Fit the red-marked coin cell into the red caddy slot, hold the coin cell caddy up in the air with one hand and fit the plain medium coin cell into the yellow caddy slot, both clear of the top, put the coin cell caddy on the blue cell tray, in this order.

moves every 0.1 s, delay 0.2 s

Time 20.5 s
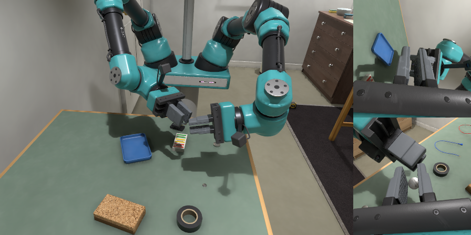C534 R507590382564521426426487434019 L509589376401517500484408536011

L495503505
L497502503
hold
hold
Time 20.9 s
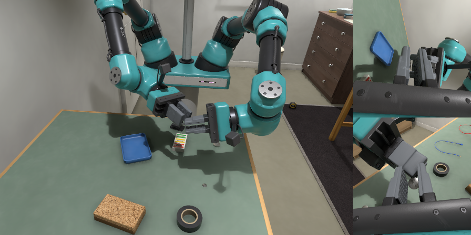C534 R507590382564521426426487434019 L507591378401517500484408536011

L500500501
hold
hold
L500500499500499500489
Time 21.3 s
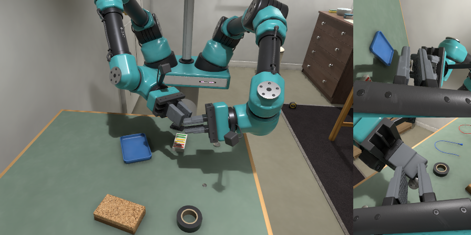C534 R507590382564521426426487434019 L507591378401517500484408536011

hold
hold
hold
hold
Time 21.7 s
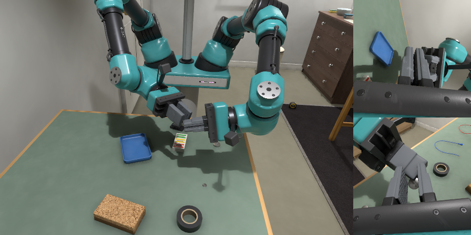C534 R507590382564521426426487434019 L507591378401517499484408536002

hold
R500500500500500500513
hold
hold
hold
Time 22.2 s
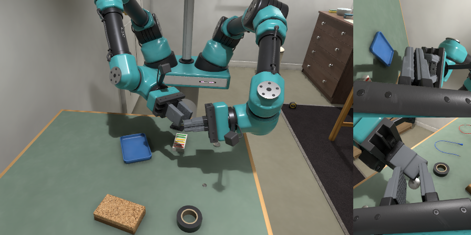C534 R507590382564521426426487434028 L507591378401517499484408536002

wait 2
R496502504 L503498498
R492506509500499501540 L506497497499500499500
R490511514502497502540 L508497498496501498500
R491515518503494503540 L508498502492501498500
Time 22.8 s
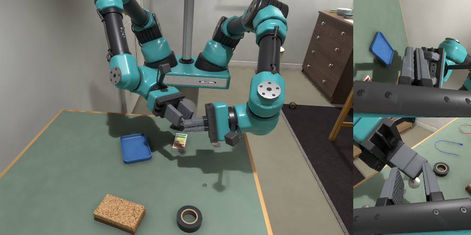C534 R506590383564521426426487434032 L507591378401517499484408536002

R494518519505491504540 L506500508488500497500
R497521519506488505540 L504502513486500495500
R500522519507486506500 L502504516485501495500
R502523519507485507500 L502504516484501495500
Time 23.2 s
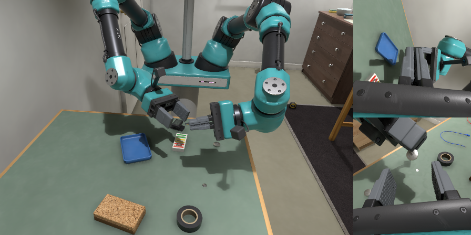C534 R503596390569526432433487427062 L510590379402519497482413546002

R503522518507486508500 L502504516484501495500
R502522518507486508500 L502504516485501495500
R501522519508485507500 L502504515486501495500
R501522519508486507500 L502503513488501496500
